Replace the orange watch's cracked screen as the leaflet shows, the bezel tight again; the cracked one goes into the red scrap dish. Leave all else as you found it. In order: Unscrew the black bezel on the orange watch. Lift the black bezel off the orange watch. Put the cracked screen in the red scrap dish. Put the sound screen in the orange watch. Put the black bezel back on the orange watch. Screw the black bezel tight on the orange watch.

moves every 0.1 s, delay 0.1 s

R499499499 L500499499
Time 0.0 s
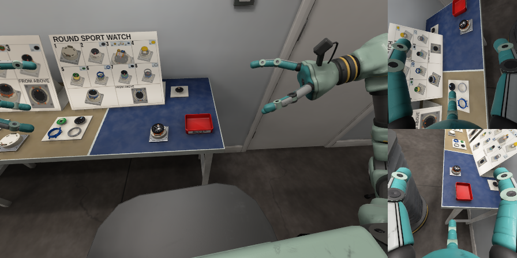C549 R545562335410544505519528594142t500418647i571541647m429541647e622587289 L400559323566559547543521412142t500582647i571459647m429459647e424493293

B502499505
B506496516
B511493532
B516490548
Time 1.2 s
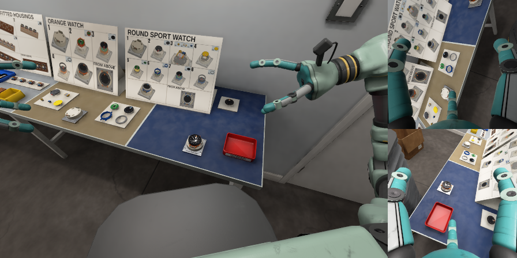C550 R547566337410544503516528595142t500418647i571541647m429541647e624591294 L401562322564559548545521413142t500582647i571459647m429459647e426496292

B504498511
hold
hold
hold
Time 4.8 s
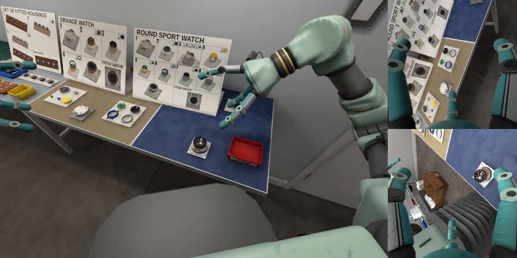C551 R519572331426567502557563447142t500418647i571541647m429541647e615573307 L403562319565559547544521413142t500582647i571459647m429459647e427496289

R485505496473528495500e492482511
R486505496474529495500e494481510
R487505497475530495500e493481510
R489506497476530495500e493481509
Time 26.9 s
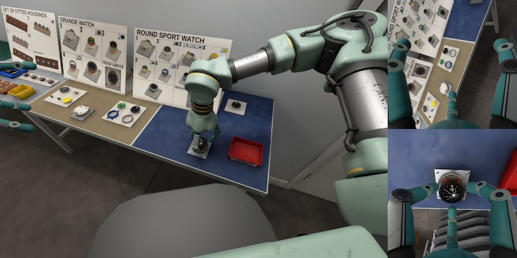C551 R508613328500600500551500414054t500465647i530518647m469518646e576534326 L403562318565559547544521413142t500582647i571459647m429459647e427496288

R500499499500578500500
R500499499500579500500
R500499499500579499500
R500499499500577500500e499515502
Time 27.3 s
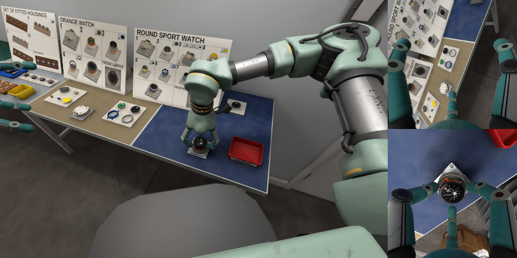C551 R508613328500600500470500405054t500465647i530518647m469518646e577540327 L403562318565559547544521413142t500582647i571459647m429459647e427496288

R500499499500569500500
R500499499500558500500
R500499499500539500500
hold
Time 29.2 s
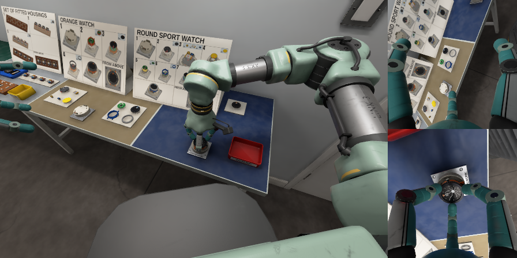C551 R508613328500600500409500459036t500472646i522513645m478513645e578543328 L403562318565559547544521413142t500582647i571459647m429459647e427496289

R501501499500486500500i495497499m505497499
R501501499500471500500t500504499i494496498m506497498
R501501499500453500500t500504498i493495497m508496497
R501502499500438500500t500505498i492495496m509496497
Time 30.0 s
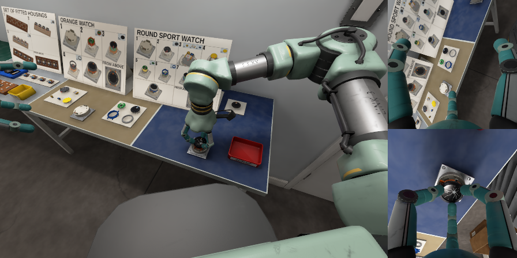C551 R508613328500600500475500403033t500475645i521512646m478512645e576538327 L403562319565559547544521413142t500582647i571459647m429459647e427496289

R501502500500421500500t500510496i486492493m514492494e495485498
R501502500500421500500t500511496i485491493
R501502500500421500500
R500502500500421500500
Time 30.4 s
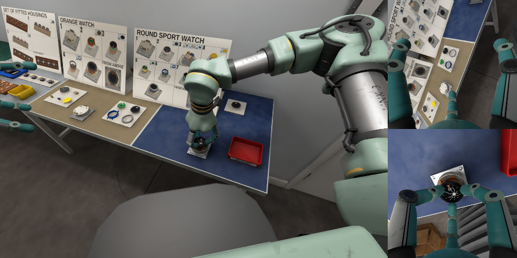C551 R508613328500600500555500416033t500476645i521512646m478512645e575532326 L403562319565559547544521413142t500582647i571459647m429459647e427496289

R500502500500421500500
R500502500500421500500
R500502499500421500500
R500502499500421500500
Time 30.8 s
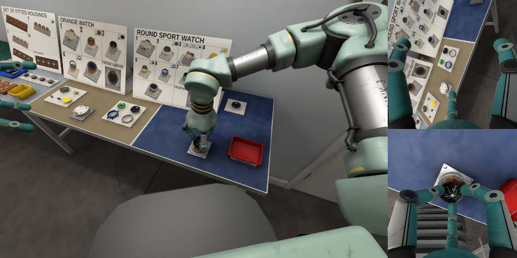C551 R508612328500600500599500484033t500476645i521513646m478513645e574529326 L403562319565559547544521413142t500582647i571459647m429459647e427496289

R500502499500421500500
R500502499499421500500
R499502499499421500500
R499502499499422500500m515491493
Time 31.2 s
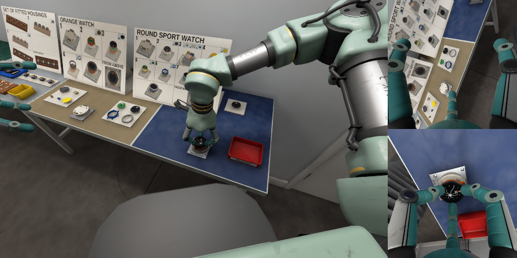C551 R508612329500600500579500562033t500476645i521513646m478513646e573526325 L403562319565559547544521413142t500582647i571459647m429459647e427496289

R500502499500422500500
R500502498500421500500
R500502498500421500500e493493499
R500502498500422500500
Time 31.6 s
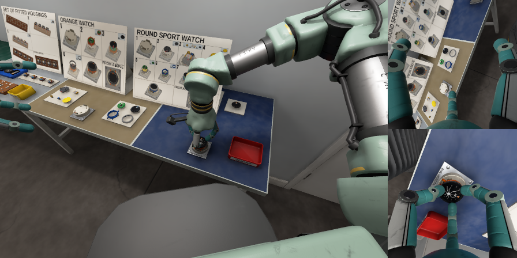C551 R508612329500600500508500600033t500476645i521513646m478512646e572524324 L403562319565559547544521413142t500582647i571459647m429459647e427496289

R500502498500430500500
R501501498500442500500
R501499498500461500500
R501496498500478500500
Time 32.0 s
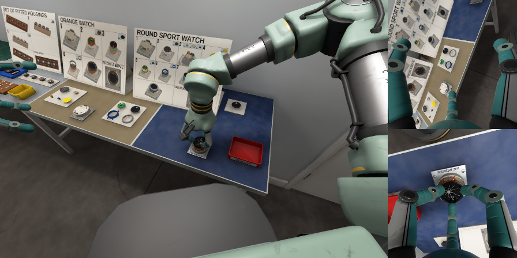C551 R508613328500600500441500581033t500476645i521513646m478512646e571522324 L403562319565559547544521413142t500582647i571459647m429459647e427496289

R501495499
R501495499500496500500
L501498498
hold
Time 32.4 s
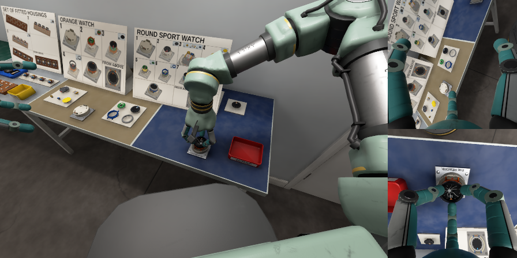C549 R505613333500600500431500573033t500476646i521512646m478512646e568522328 L400563324566559547543521412142t500582647i571459647m429459647e425497294

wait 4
R501499499
hold
hold
R501495499
R501491499
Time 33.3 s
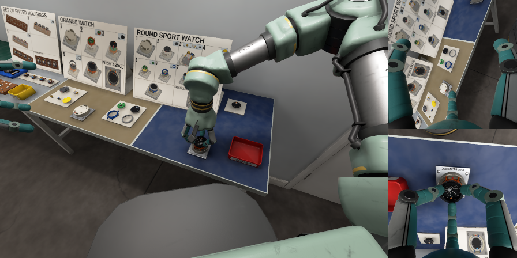C551 R508611328500600500430500572033t500476646i521512646m478512646e571521323 L403562318565559547544521413142t500582647i571459647m429459647e427496288

R500483499
R498479500500501500500
R486483503500504500500
R473492506500508500500
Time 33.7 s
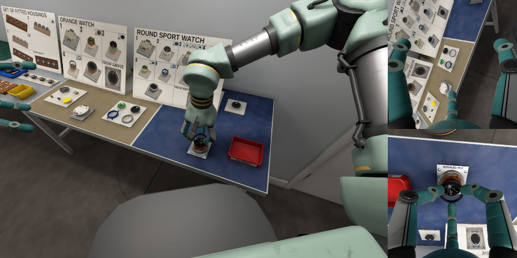C551 R507606329500600500431500573033t500476646i521512646m478512646e571518322 L403562318565559547544521413142t500582647i571459647m429459647e427496288

R459501509500511500500
R453509511500513500500
R452515511500513500500
R457520510500512500500
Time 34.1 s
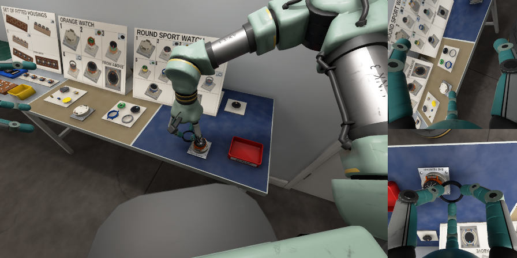C551 R494608332501600500441501581033t500476646i521512646m478512646e558521325 L403562318565559547544521413142t500582647i571459647m429459647e427496288

R466524507501509501500
R476526505501507501500
R485525503
R493523501
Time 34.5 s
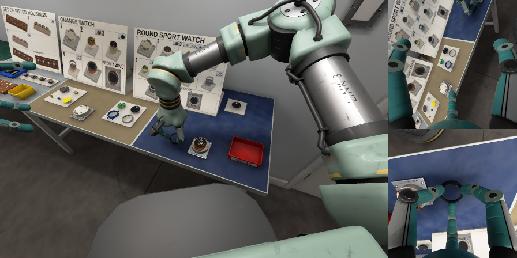C549 R482617339500600500449500586033t500476646i521512646m478512646e546529331 L400563324566559547543521412142t500582647i571459647m429459647e425497294

R497518500
R499513499
R500507499
R501503499
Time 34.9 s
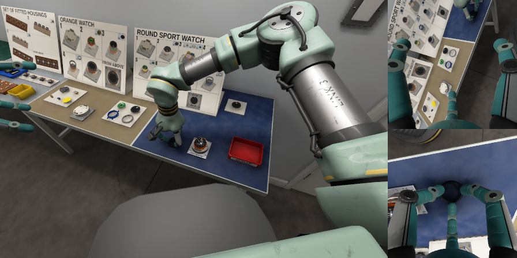C549 R481622339500600500449500586033t500476646i521512646m478512646e544532332 L400563324566559547543521412142t500582647i571459647m429459647e425497294

hold
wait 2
Rt500506497i490494495m510495495
Rt500499500i499500499m501500499
Rt500493501i506504501m495503501
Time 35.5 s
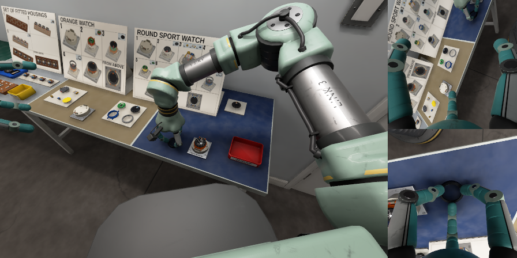C549 R481622340500600500449500586033t500475645i521512646m478512645e544532332 L400563324566559547543521412142t500582647i571459647m429459647e425497294

Rt500492501i507504501m494504501
R502499499t500491502m494504502
R502496498t500492502m497502501
R502491498t500494501i501501500
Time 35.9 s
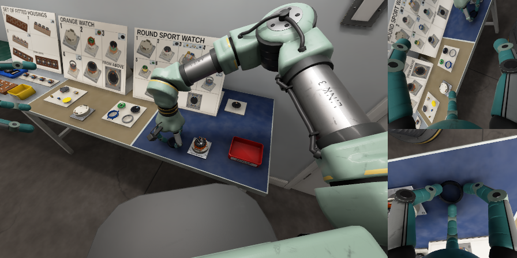C549 R481623340500600500449500586047t500468646i527516646m473516647e544532332 L400563324566559547543521412142t500582647i571459647m429459647e425497294

R504481498500501500500t500499500
R508473497t500502500
R519468495t500503500
R532467492500502500500
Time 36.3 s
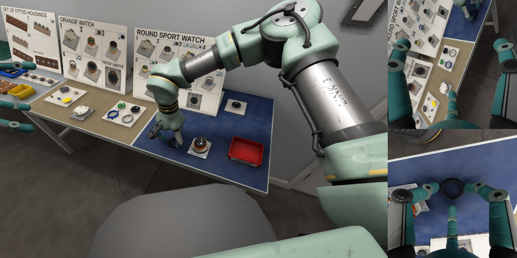C549 R482617339500600500450500587049t500466647i528516646m472516647e547528331 L400563324566559547543521412142t500582647i571459647m429459647e425497294

R543474489500503500500
R550482487500503500500e546481492
R549492487500503500500
R544499488
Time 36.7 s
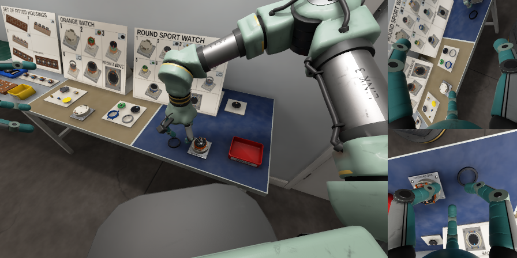C549 R495610336500600500452500588048t500468647i528516646m472516647e560521329 L400563324566559547543521412142t500582647i571459647m429459647e425497294

R534507491500502500500
R523512493
R513514496
R507512497
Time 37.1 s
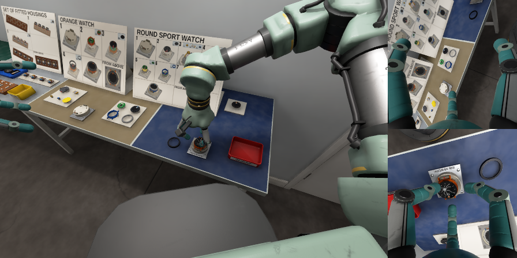C551 R507611329500600500453499588048t500468647i528516646m472516647e570521323 L403562318565559547544521413142t500582647i571459647m429459647e427496288

R503508498
hold
hold
hold
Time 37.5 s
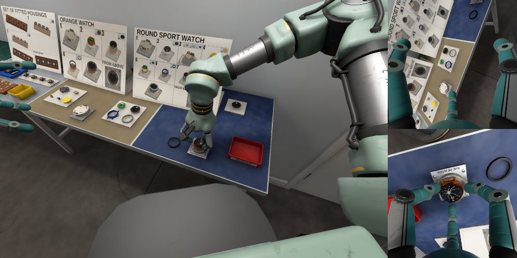C551 R508614328500600500453500588048t500468647i528516646m472516647e571522324 L403562318565559547544521413142t500582647i571459647m429459647e427496288

hold
Rt500505500i497498500m504498500
Rt500506500i496498500m505497500
R501498499t500506500i496498500
Rt500506500i496498500m505497500
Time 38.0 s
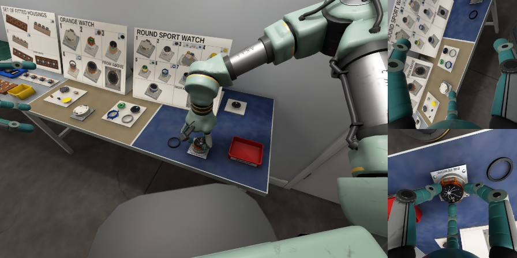C551 R508614328500600500453500588040t500472647i525515646m476514647e571522324 L403562318565559547544521413142t500582647i571459647m429459647e427496288

Rt500501500i496498500m502499500
Ri496497500m501500499
Rt500505498i497498499m505497498
Rt500509497i494496497m509495496
Ri495497497m508495497
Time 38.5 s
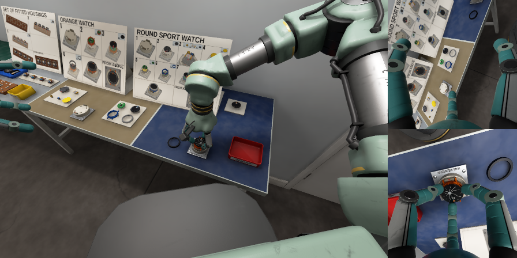C551 R508613328500600500453500588035t500475647i522513647m478513647e571522324 L403562318565559547544521413142t500582647i571459647m429459647e427496288

Rt500506498i495497498
Rt500503499i496498498m506497498
Rt500504499i494497498m507496498
Rt500505498i493496497m508495497
Rt500506498i492496497m509495496
Rt500507497i491495496m510494495
Ri490494496m511494495
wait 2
R501497499
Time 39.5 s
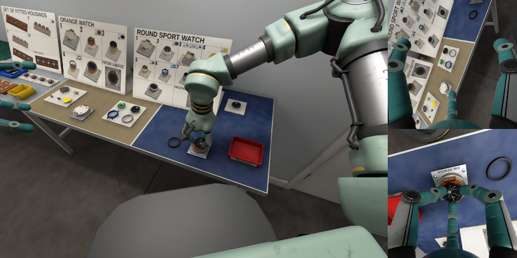C551 R508613329500600500453500589027t500480645i520511645m481511646e571522324 L403562318565559547544521413142t500582647i571459647m429459647e427496288

R501494498500501500500
R505490498500504501500
R509488497500509502500i491496496m509494496
R516489497501515504500
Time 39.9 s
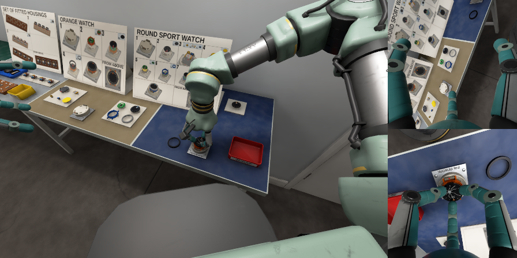C549 R506612333499600500457499590027t500480645i520511646m482511646e570522328 L400563324566559547543521412142t500582647i571459647m429459647e425497294

R521492496501520505500
R527494495501525507500
R532495495501530508500
R537496494500535509500
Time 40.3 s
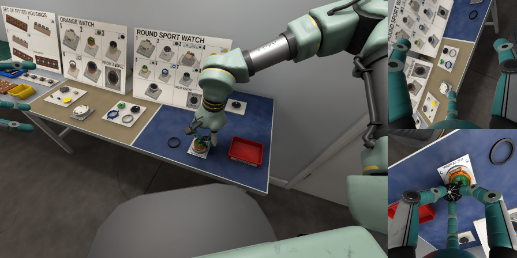C551 R516609327493600502480496598027t500480645i520511645m481511646e584521320 L403562318565559547544521413142t500582647i571459647m429459647e427496288

R540497493499539511500
R543498492498541512500
R544498492497542512500
R543499492496541512500
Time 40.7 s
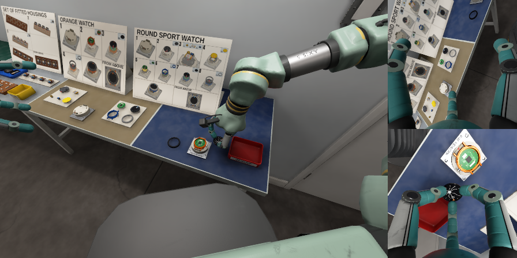C551 R529609326483598506522498597027t500480645i520511645m481511646e604526312 L403562318565559547544521413142t500582647i571459647m429459647e427496288

R541499493495540512500e557522462
R537500493495536512500e552522461
R533500494495532511500
R528500494496526509500
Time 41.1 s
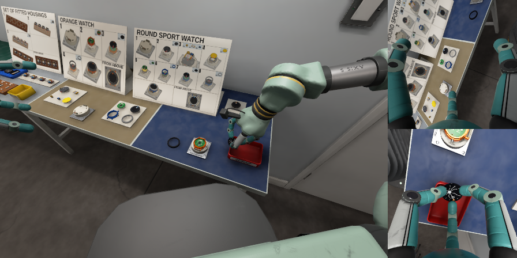C551 R540609324473596509558508581027t500480645i520511645m481511646e621533301 L403562318565559547544521413142t500582647i571459647m429459647e427496288

R523501496496521507500
R517501496497516505500
R511501497497511504500
R506500498
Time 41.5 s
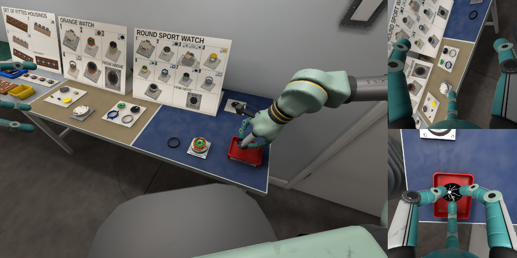C551 R546609324469594512572516567027t500480645i520511645m481511646e629538293 L403562319565559547544521413142t500582647i571459647m429459647e427496289

R503499498499503501500
R501499499
hold
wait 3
R499499499
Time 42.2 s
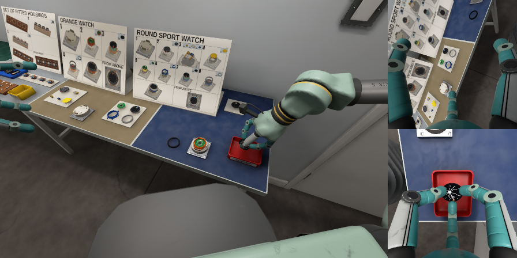C551 R547610324468594511574517565027t500480645i520511645m481511646e630538292 L403562319565559547544521413142t500582647i571459647m429459647e427496289

hold
hold
R499498499
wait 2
R498503499
R498509500
R498515501
R498519501
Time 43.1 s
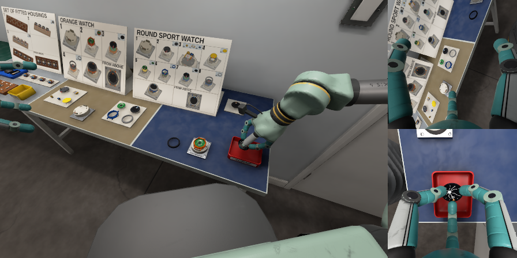C551 R546611324468594511574517565027t500480645i520511645m481511646e629539293 L403562319565559547544521413142t500582647i571459647m429459647e427496289

R498519500
R499518499
R500514499
R500510499
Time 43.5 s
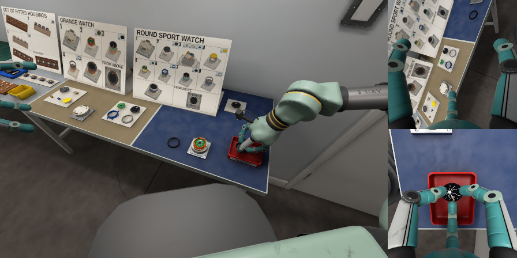C551 R546617324468594511574517565027t500480645i520511645m481511646e628542295 L403562319565559547544521413142t500582647i571459647m429459647e427496289

hold
hold
hold
hold
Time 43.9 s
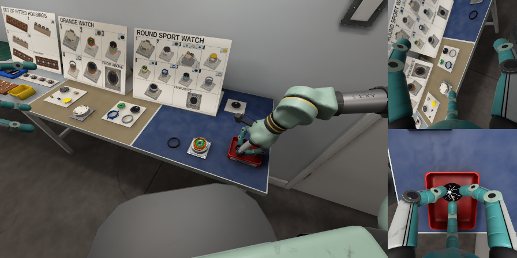C551 R546620324468594511574517565027t500480645i520511645m481511646e628543295 L403562319565559547544521413142t500582647i571459647m429459647e427496289

R500499499501499500500t500506497i492495496
Rt500503499i495497498m506497497
Rt500496500i502501500m498501499
R500498499500500500500t500491501i506504501m493504501
Rt500490501i507504501m492505501
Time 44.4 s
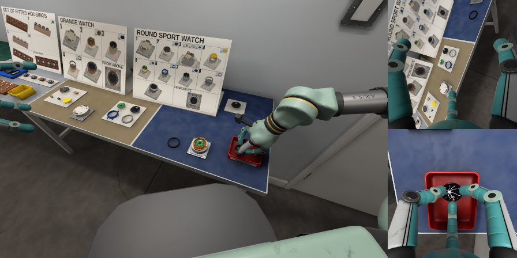C551 R546620324468594512573517566031t500476646i521512645m480512645e628543295 L403562319565559547544521413142t500582647i571459647m429459647e427496289

R499497499t500494501i505503501
R499493499m497502501
R499488499500501500500
R500478502499502500500
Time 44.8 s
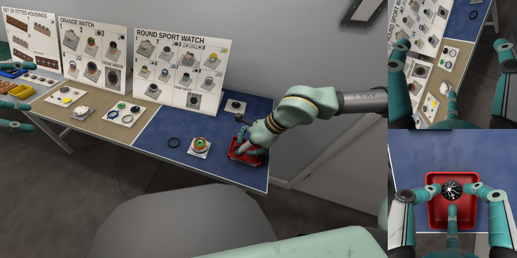C551 R546618324468594512574517566044t500470647i526515646m474515647e628542295 L403562319565559547544521413142t500582647i571459647m429459647e427496289

R500471505499506499500e496481500
R501469515498514495500e488476509
R501472524498522491500
R502477534499531488500
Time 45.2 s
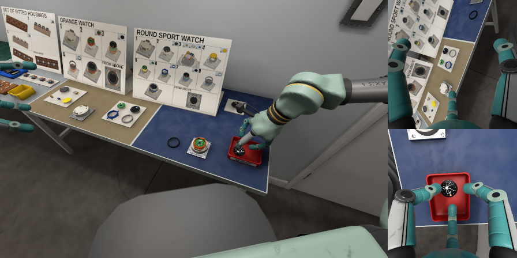C551 R546610328473595513581515556044t500470647i526515646m474515647e626536296 L403562318565559547544521413142t500582647i571459647m429459647e427496289

R502482540500537487500
R503486544502542490500
R503489547504544493500
R504492548504544499500
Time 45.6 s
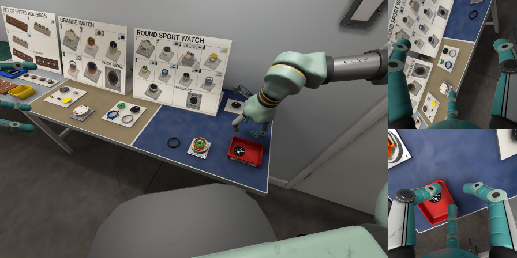C551 R548606342492597521598504518044t500470647i526515646m474515647e616530304 L403562319565559547544521413142t500582647i571459647m429459647e427496289

R505494550503544503500
R506495551501544507500
R506496551499544509500
R506498550496544511500e481509517
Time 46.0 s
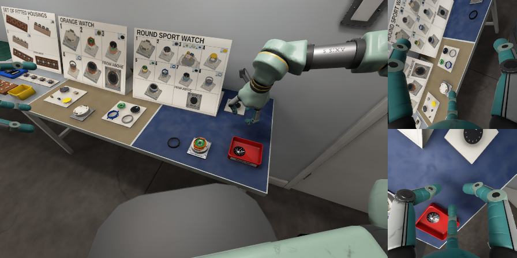C551 R549604358498597525595509472044t500470647i526515646m474515647e611531309 L403562318565559547544521413142t500582647i571459647m429459647e427496289

R505500550493543511500
R505501549489541510500
R504503546487539507500
R504504541486535505500
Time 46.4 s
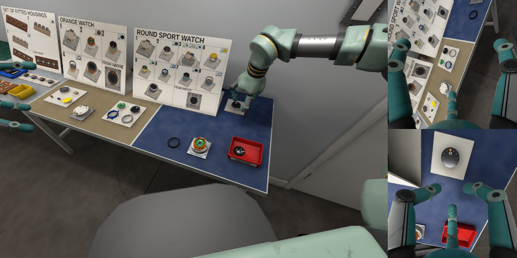C551 R551605373497599515572513432044t500470647i526515646m474515647e603533315 L403562318565559547544521413142t500582647i571459647m429459647e427496288

R503505536487532502500
R502506530489526500500
R501507524492521499500
R501509516495515498500
